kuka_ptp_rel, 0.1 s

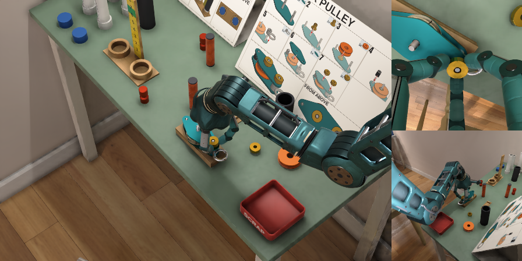R joints -13 18 85 -13 -66 -160, 545 80 65, 0 0 -100, -99 11 0, 22, tips 0 -19 151, 17 10 151, -17 10 151. Torso joints 706. Base. Camera -105 724 1316, 45 -41 -80, -70 -71 -3

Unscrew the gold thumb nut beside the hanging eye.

PTP_REL {A1 0.00, A2 -0.03, A3 0.04, A4 -0.16, A5 -0.01, A6 0.22}
GRIP(6.8)
SET_thumb({thumb_x 0.0, thumb_y -2.2, thumb_z 1.0})
SET_index({index_x 2.6, index_y 1.6, index_z 1.4})
SET_middle({middle_x -2.7, middle_y 1.1, middle_z 1.6})
